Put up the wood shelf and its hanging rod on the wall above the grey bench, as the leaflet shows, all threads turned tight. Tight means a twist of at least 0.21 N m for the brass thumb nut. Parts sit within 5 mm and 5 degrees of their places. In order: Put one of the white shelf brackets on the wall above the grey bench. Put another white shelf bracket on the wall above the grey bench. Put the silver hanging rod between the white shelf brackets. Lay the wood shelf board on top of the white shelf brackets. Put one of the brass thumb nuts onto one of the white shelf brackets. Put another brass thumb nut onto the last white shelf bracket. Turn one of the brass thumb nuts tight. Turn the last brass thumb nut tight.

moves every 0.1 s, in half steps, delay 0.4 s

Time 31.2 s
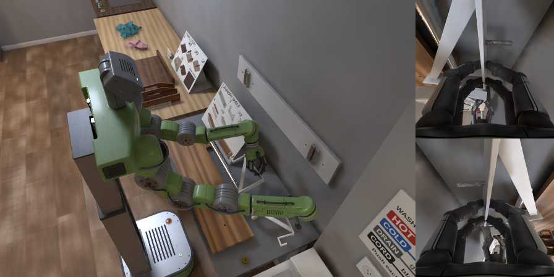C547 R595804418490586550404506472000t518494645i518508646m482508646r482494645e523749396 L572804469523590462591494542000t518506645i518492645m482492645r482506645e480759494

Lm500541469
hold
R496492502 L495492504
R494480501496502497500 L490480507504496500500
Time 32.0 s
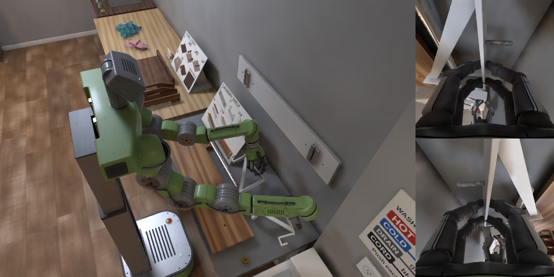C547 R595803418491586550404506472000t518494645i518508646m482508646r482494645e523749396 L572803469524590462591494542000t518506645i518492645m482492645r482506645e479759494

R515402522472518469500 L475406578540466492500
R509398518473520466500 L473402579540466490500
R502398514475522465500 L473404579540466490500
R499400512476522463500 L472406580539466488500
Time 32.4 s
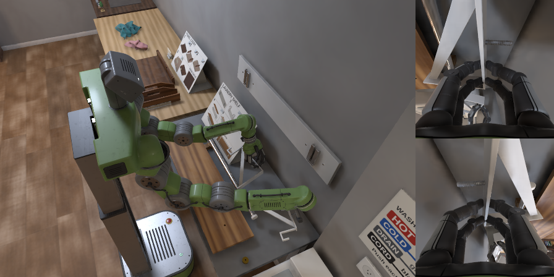C547 R597793419503591542404513477000t518494645i518508646m482508646r482494645e519749400 L569792476530593479585483550000t518506645i518492645m482492645r482506645e476758493

R494404510476520463500 L473406579537468489500
R487404506478520462500 L474408581534468488500
R486404507478522462500 L473408584534468488500
R485404510480524463500 L472408586534468488500
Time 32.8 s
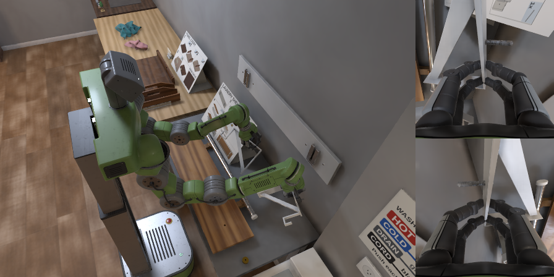C547 R601772423531593521407534487000t518494645i518508646m482508646r482494645e512749407 L564773494539591515568461562000t518506645i518492645m482492645r482506645e473754491

R485402516483528464500 L472408586532470487500
R487404519484530466500 L472410586532470487500t500475484i500541469m500541468r500464475
R491404524485530467500 L472410586532472489500
R492404526486530467500 L472410586532472489500
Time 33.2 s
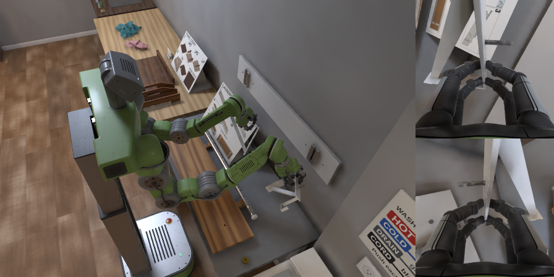C547 R600752423558582499419558494000t518494645i518508646m482508646r482494645e506751414 L559753512540580546549440563000t518506645i518492646m482492645r482506645e473750490

R493406528488528466500 L472410586532472489500
R494406529491528467500 L471410584532474489500
R495406531493528466500 L471410584532474489500
R496408533494526465500t500526484i500458466m500457466r500537473 L471408584533476491500
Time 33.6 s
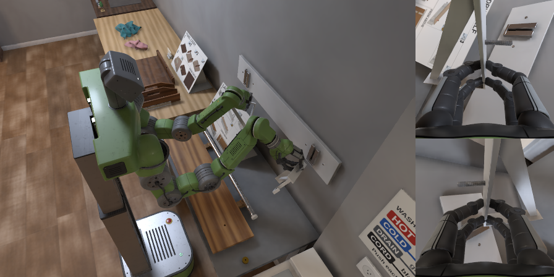C547 R598733426573565479434575501000t518494645i518508646m482508646r482494645e505750424 L554736529535565567531424557000t518506644i518492646m482492645r482506645e476747491

R497414530494524465500 L473410584533476491500
R499424527495520467500 L474412581533478491500
R503436525497516470500 L477420573531482494500
R508448523499510479500 L485430562527484496500
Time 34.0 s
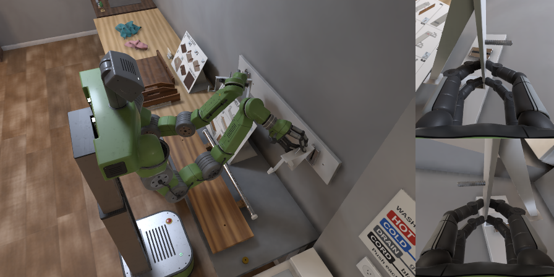C547 R598710432580541456458590508000t518494645i518508646m482508646r482494645e507744435 L548714550523543588513410541000t518506644i518492646m482492645r482506645e480743495

R512460516498506486500 L496446548521488497500
R517474512498504492500 L510466531513494498500
R515486508 L515480517
R510492502499500498500 L512490507
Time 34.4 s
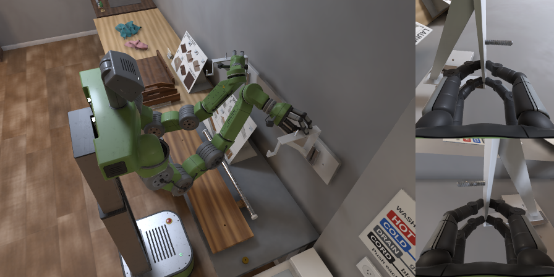C547 R599695437579523444479597510000t518494645i518508646m482508646r482494645e508738444 L544698566511523597503403523000t518506644i518492646m482492645r482506645e483738501

R504496500 L505494502502500499500
hold
R495496498
L496496500
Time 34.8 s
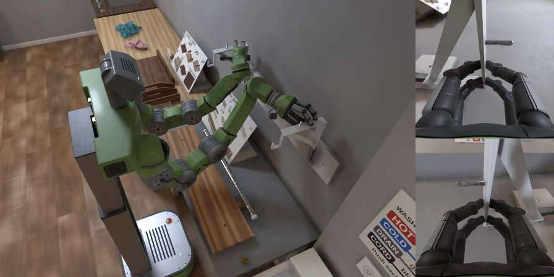C547 R603687441578515440488599510000t518494645i518508646m482508646r482494645e510733447 L545688576504512599500401512000t518506644i518492646m482492645r482506645e486733505

hold
R497498499
Lt500475485i500541468m500541467r500464476
hold
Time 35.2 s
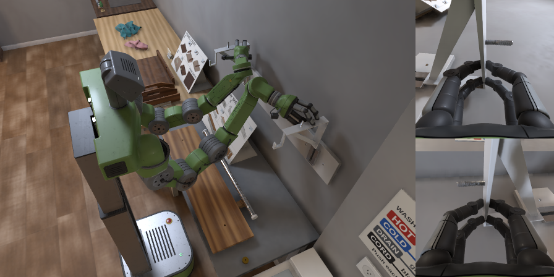C547 R604687441578515440489599509000t518494645i518508646m482508646r482494645e511733447 L546687576504511599499401511000t518506644i518492646m482492645r482506645e487732505

hold
R496498495i500457465m500457465r500537474 L496498495
hold
hold
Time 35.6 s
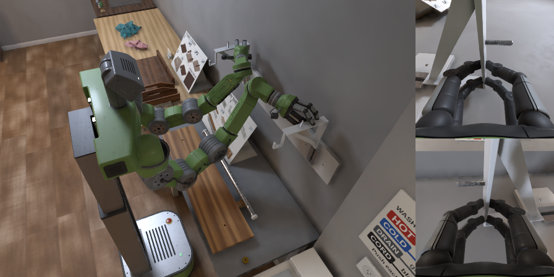C547 R604687441579515440489599509000t518494645i518508646m482508646r482494645e511733447 L546687576504511599499401511000t518506645i518492645m482492645r482506645e487732506

R497498499
hold
R497498499
R500498500 L499498498
R503500501 L504500500
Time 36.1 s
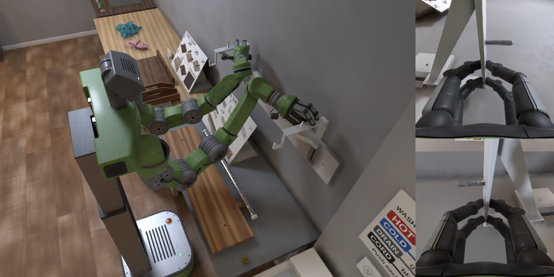C547 R604687441579515440489599509000t518494645i518508646m482508646r482494645e511733446 L546687576504511599499401511000t518506645i518492645m482492645r482506645e487732505

R505500502499500498500 L507500501503500501500
R506500504 L507500501
R506502504497502499500 L509500500
R506500504 L507500501503502501500
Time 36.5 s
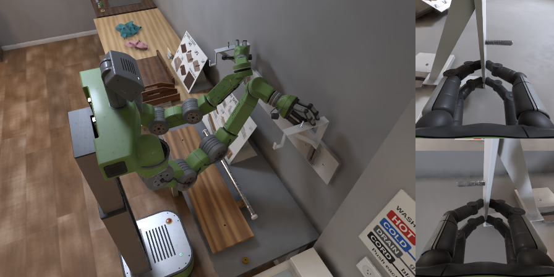C547 R604687441579515440489599509000t518494645i518508646m482508646r482494645e511733446 L547687576504511599499401511000t518506645i518492645m482492645r482506645e487732505

R506500504 L505498502
R504502503499500498500 L505500502
R500506500 L504504500
R500508500 L502508499
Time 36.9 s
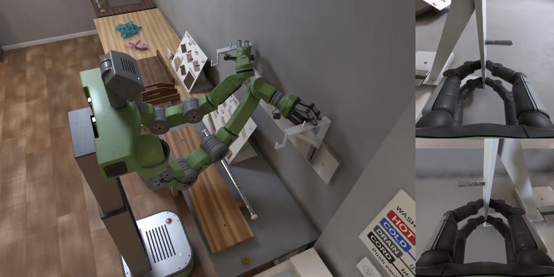C547 R606688442578513439489599508000t518494645i518508646m482508646r482494645e512732447 L549688576504510599500400510000t518506645i518492645m482492645r482506645e487731505

R499508498 L500510500
R497508499 L497510499
R496508500 L497510499
R498508501 L500514500501500502500
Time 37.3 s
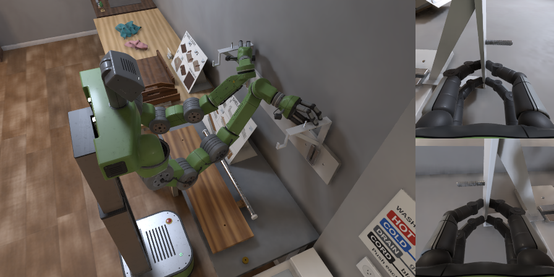C547 R608689443578512439490599508000t518494645i518508646m482508646r482494645e512733447 L551689577505509600500400509000t518506645i518492645m482492645r482506645e488731506

R500510500 L503516501
R501500502t500525485i500457464m500457464 L501500502500500500500
R501494502 L503498501498500501500
hold
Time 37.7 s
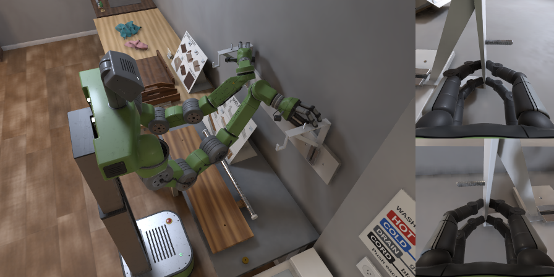C547 R608691443578512439490599508000t518494645i518508646m482508646r482494645e512734447 L550690577504508600500400508000t519506645i518492645m482493645r482507646e488733506

hold
R495496498
hold
L500500500
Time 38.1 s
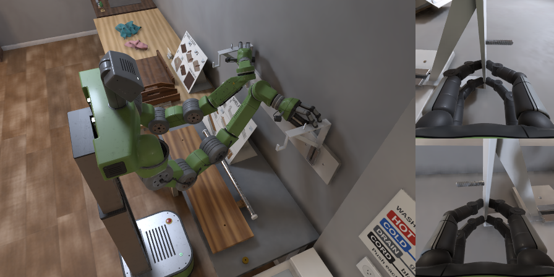C547 R608692443578512439490599508000t518493645i518507646m482508646r482494645e512734447 L551690577504508600500400508000t519507645i518493645m482493645r482507646e488733506

R497500499 L501500502499502503500
L500498504
R497500499 L498502505
R497502499 L497508504
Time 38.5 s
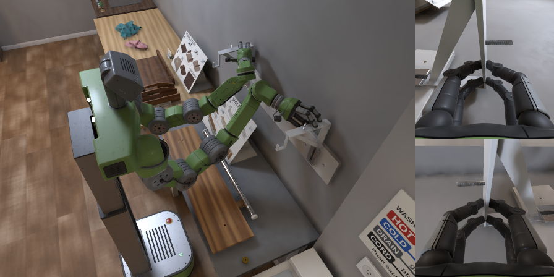C547 R608692443578512439490599508000t518494645i518507646m482508646r482494645e512734447 L551690577504508600500400508000t519507645i518493645m482493645r482507646e488733506

R496502500499498498500 L498512501
R496502500 L502516499
L503520501
R501502502 L505522502499500503500
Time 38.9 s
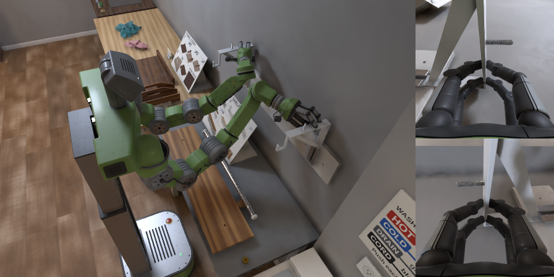C547 R608692443578512439490599508000t518494645i518507646m482508646r482494645e512735447 L551690578505508600501400508000t519507645i518493645m482494645r482508646e488732506

L504500503498500501500
L508498503m500537469
R501498502 L505500502499500503500t500473482i500539471m500537472r500459470
hold
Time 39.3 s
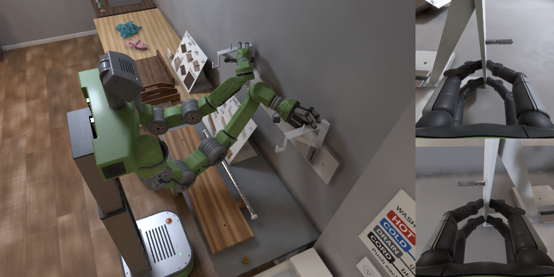C547 R607692443579511440491599508000t518494645i518508646m482507646r482493646e511736446 L550691577504507600500400507000t519507645i518493645m482495645r482509646e487734506

hold
Lm500538470
hold
R500500500 L502500499
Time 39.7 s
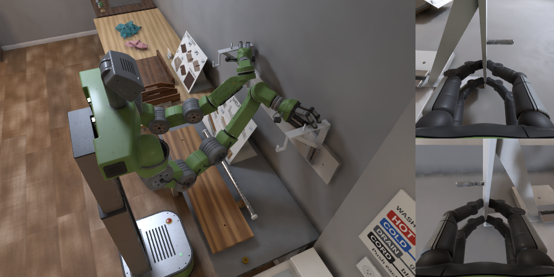C547 R608693443579512439491599507000t518493645i518507646m482508646r482494645e511736446 L551690578504508600501400508000t519507645i518493645m482494645r482508646e488733506

L500498500
L498496501
L496494500i500539470r500461471
hold
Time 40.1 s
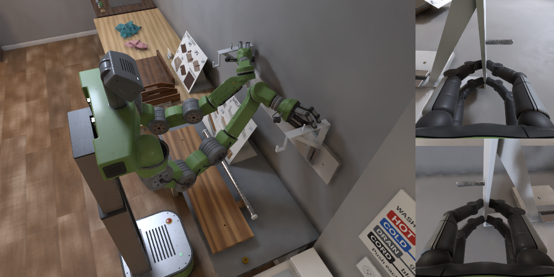C547 R607693443579512439491599507000t518494645i518507646m482507646r482494646e511736446 L551690578504508600501400508000t519507645i518493645m482494645r482508646e488733506

hold
Ri500457463r500536475
hold
hold
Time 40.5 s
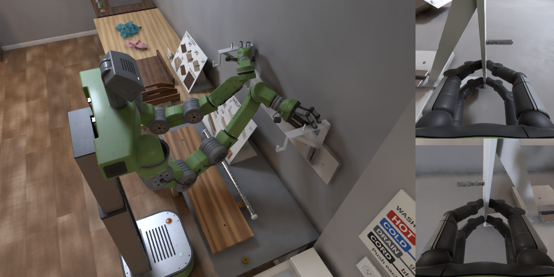C547 R608693443579512439491599507000t518493645i518507646m482508646r482494646e511736446 L551690578504508600501400508000t519507645i518493645m482494645r482508645e488732506

hold
hold
L496498500
L496498502
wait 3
L495496498t500474483m500539469r500461472
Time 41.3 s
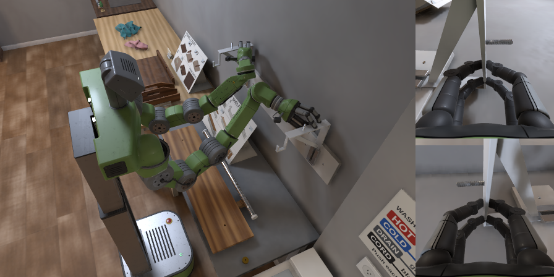C547 R608693443579512439491599507000t518493645i518507646m482507646r482494646e511736446 L551690578504508600501400508000t519506645i518493645m482494645r482508645e488732506

L494496496
L495496498503500501500
L496498497504500503500
L496498497504500503500
hold
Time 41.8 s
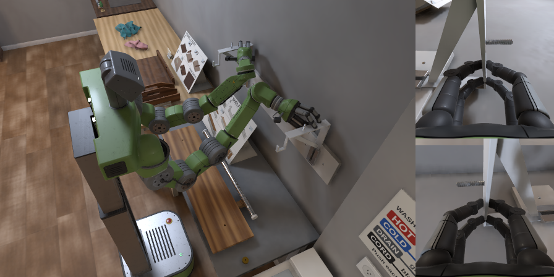C547 R608693443579512439491599507000t518493645i518507646m482507646r482494646e511736446 L551690578504508600501400508000t519507645i518493645m482494645r482508645e488732506

L496498500503500501500
hold
hold
hold
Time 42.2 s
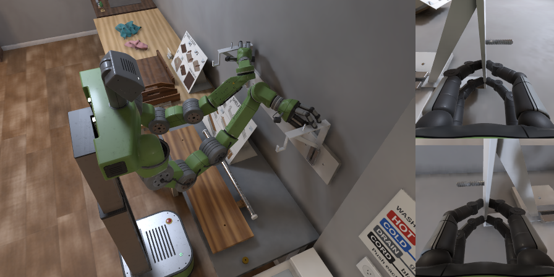C547 R608693443579512439491599507000t518493645i518507646m482507646r482494646e511736446 L551689578504506600503400506000t519507645i518493645m482494645r482508645e487733506

L496500497
L496504497
L497508499i500540469m500539468r500462473
L496508500
Rt500524486m500457463 L496508500
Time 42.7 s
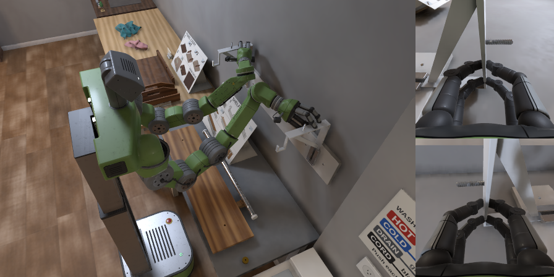C547 R608693443579512439491599507000t518493645i518507646m482507646r482494646e511736446 L550690578504505600503400505000t519507645i518493645m482494645r482508645e487733506

L496508500
L496506497
L496502497
hold
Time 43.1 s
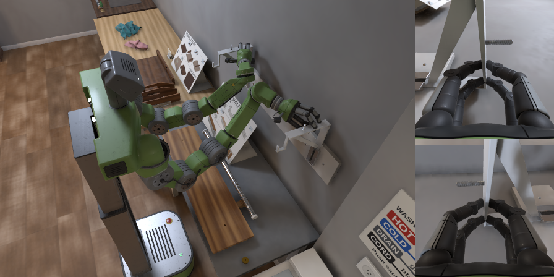C547 R608693443579512439491599507000t518493645i518507646m482507646r482494646e511736446 L551692578504505600503400505000t519507645i518493645m482494645r482508645e487735506

L496498500
hold
L496500500
R496504500 L496504497
R496512500 L496510497
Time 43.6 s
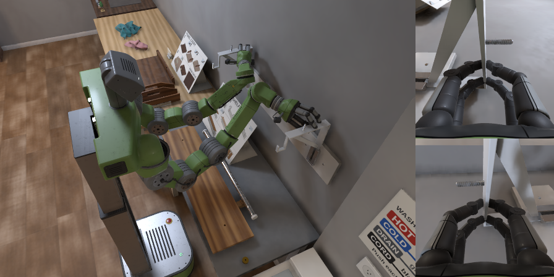C547 R608693443579512439491599507000t518493645i518507646m482507646r482493646e511736446 L551693578504505600503400505000t519507645i518493645m482494645r482508645e486736506

R497522499 L496520500
R497530499 L496530500
R497536499 L497538499
R496542500 L497542499
R496544500500502500500 L496544500
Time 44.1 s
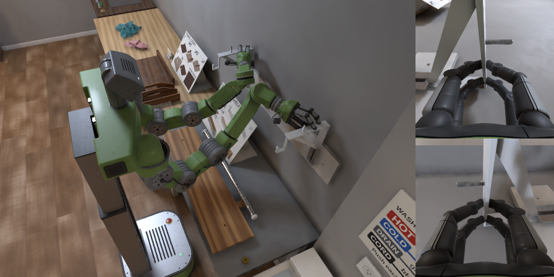C547 R608695443579512439491599507000t518493645i518507646m482507646r482493646e511737446 L551695578504505600503400505000t519507645i518493645m482494645r482508645e486737506

R496542502 L496542500
R496534502 L496534500
R496526500 L497526499
R497518499 L497520499
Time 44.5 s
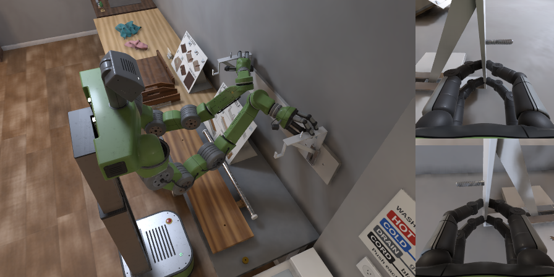C547 R608704443579511439491599507000t518493645i518507646m482507646r482493646e509743445 L551704578504505600503400505000t519507645i518493645m482494645r482508645e484742506

R497510499 L496516500t500474484i500540468m500540467r500462474
R496506500 L496506500
R496504500 L496504500
hold
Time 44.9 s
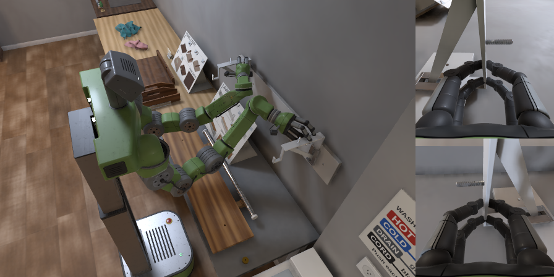C547 R608711443578511439491599507000t518493645i518507646m482507646r482493646e507747444 L551711578504505600503400505000t519507645i518493645m482494645r482508645e482747505

hold
Rt500523488i500460468m500460469r500534479 L496502497t500476486i500537472m500537471r500465477
R497500504t500511495i500479488m500479488r500517492 Lt500489495i500519490m500519490r500482492
Rt500500499i500500501m500500501r500501500 L496502497t500501500i500500501m500501500r500499500
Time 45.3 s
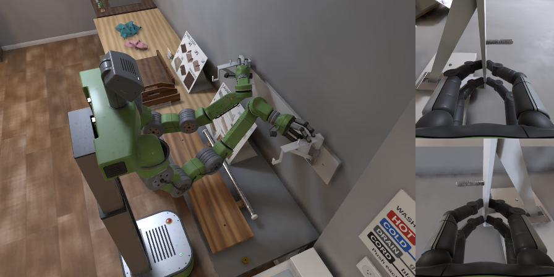C547 R607712443578511439491599507000t518493646i518507646m482507646r482493646e507749443 L551713578505505600502400505000t519507645i518493645m482494645r482508646e481748505

R495500504t500499500i500501500m500501500r500499500 L497502495i500499500m500499500r500501500
R494500505500494500500t500499499i500501499m500501499 L498502492500506500500t500501499i500499499m500499499
R491500509500488500500t500499499i500502499m500501499r500499499 L499502489500512500500t500501499i500498499m500498499r500500499
R483498515500480500500t500498500i500504500m500503500r500498499 L500500476500522500500t500502499i500496499m500496499r500502499
R476500525502472499500t500490500i500510500m500510500r500491499 L502500462497532499500t500510500i500489501m500488501r500509499
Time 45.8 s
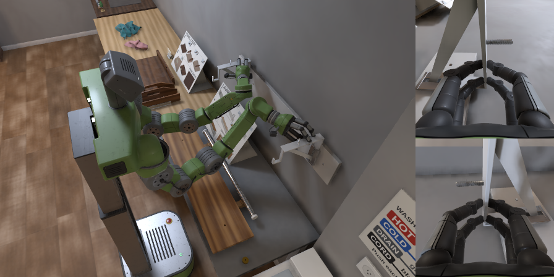C547 R607712443578511439491599507001t518491646i518508647m482509647r482491647e507749443 L551713577504505600503400505002t519509646i518492647m482493646r482510647e481748505

R467504533504464500500t500484500i500515500m500515500r500485500 L501506446494540496500t500518501i500484501m500483502r500515500
R462514536511462504500t500482500i500518500m500519500r500482500 L500520436486546493500t500521501i500482501m500480502r500518501
R464542532528474511500t500485501i500517501m500518501r500483501 L498550439469540486500i500484500m500483500r500515500
R472570524543490521500i500511500m500512500 L493576448453530480500t500506500m500489500
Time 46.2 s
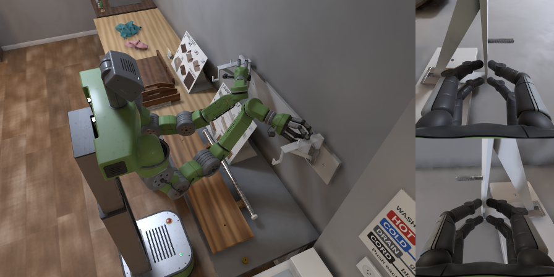C547 R605713447585511448490599506008t519488646i518512646m482511646r482489646e504751442 L551713574517505598503400505008t519513645i518489645m482490645r482513646e478752504

R478586519550500527500m500506500 L494592454444522480500r500505500
R481588516551504529500t500499500 L492594460441518479500
R480588514549508530500 L487592459440514476500
R477588513549510532500 L483588459440510476500
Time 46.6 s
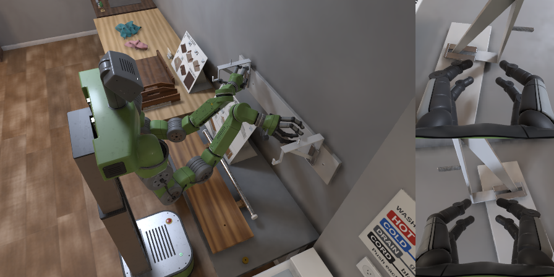C547 R598720455593522470483597518048t519467647i518531647m482531647r482469646e496758438 L552721561546518587499402521050t519534646i518469646m482468647r482532646e467760501

R475586512549512532500 L480584463440506476500
R477588511546514531500 L477580466440500476500
R477590513546518531500 L475578470438494476500
R477594511543522535500 L471570476439488478500
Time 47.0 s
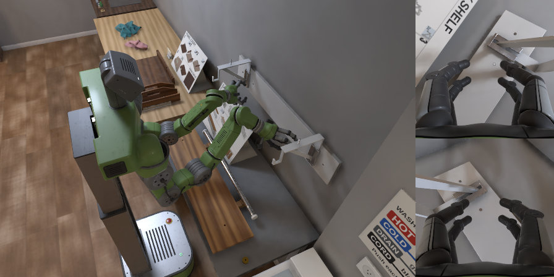C547 R594740459584550480466578553054t519465647i518535646m482535647r482465647e495759436 L551742551561542567488421560054t519535646i518465646m482465647r482535647e456766501

R476592509541524536500 L469558481442478481500
R473594508540526534500 L464550484446472484500
R469594506538530533500 L460538490451464486500
R468594502532534531500 L458526496456456487500
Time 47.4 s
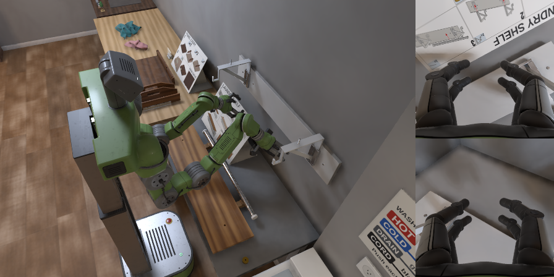C547 R589758462571570491460551576054t519465647i518535646m482535647r482465647e494760432 L547758544569554548478452585054t519535646i518465646m482465647r482535647e444772501

R459588493522542523500 L456516501462450489500
R452580483512548516500 L456512505464448490500
R448556478506552508500 L456508505469446490500
R446536479506556504500 L459510502470444492500
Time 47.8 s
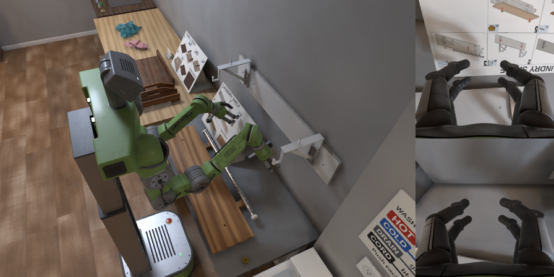C547 R582781464548587503472512595054t519465647i518535646m482535647r482465647e493762427 L539770540567562539452497587054t519535646i518465646m482465647r482535647e435774500

R448524483512556506500 L461518497468444493500
R451520486517554507500 L463526491466444494500
R454518491520552510500 L468538484463446497500
R456518492521552512500 L472546478461450501500
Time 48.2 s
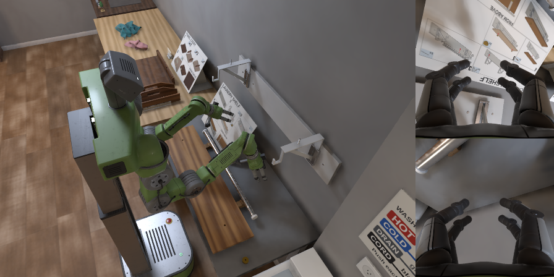C547 R572797461540592496507501600054t519465647i518535646m482535647r482465647e487766425 L529773541556569547423522560054t519535646i518465646m482465647r482535647e432773499

R456518492520552515500 L477558471458452505500
R457516494521552517500 L483568464453456509500e522490505
R458516496521552517500e490496489 L489576459451462512500e529494510
R461518497519552517500 L495582456449468518500
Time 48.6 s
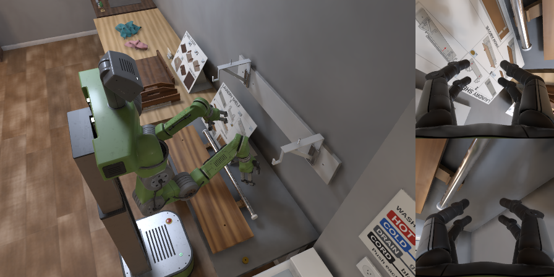C547 R562801458532595494546491588054t519465647i518535646m482535647r482465647e481766422 L521780539539580547408535517054t519535646i518465646m482465647r482535647e432769498

R463528497518550518500 L499588456453476518500
R469538499515544517500 L503586463460484514500
R480542500510528511500 L503572479475490508500
R494540501e499520498 L503552492490496502500e503508505
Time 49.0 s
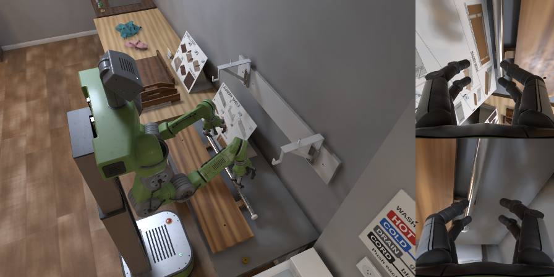C547 R552805457519598499577486562054t519465647i518535646m482535647r482465647e478764419 L518796530520595526406526477054t519535646i518465646m482465647r482535647e435767499

R499530498501502502500e502518499 L501534497e501508502
R500518500e503510501 L500520500e500508500
L500508500e501506502
hold
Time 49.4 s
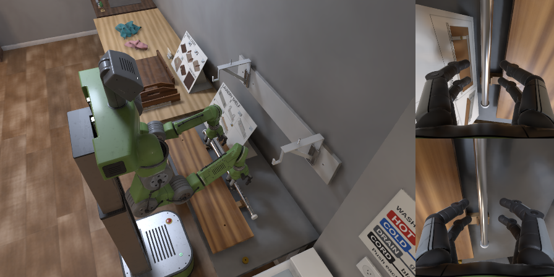C547 R547814458510599504592490538054t519465647i518535646m482535647r482465647e475764417 L518813524509600504408510462054t519535646i518465646m482465647r482535647e440766502

R499498498
hold
hold
hold
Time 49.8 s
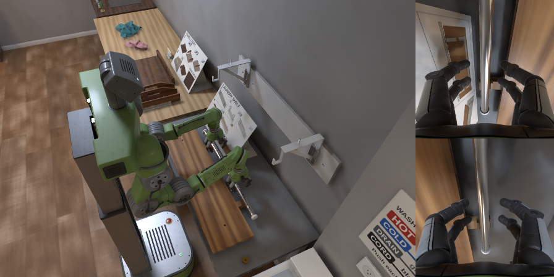C547 R547817458509600504592490538054t519465647i518535646m482535647r482465647e476767417 L519817524509600504408509462054t519535646i518465646m482465647r482535647e440767502

hold
R498500501
R501500502 L500500500
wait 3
R497502499t500503500i500497500m500497500r500503500 L497502499t500498500i500502500m500503500r500497500
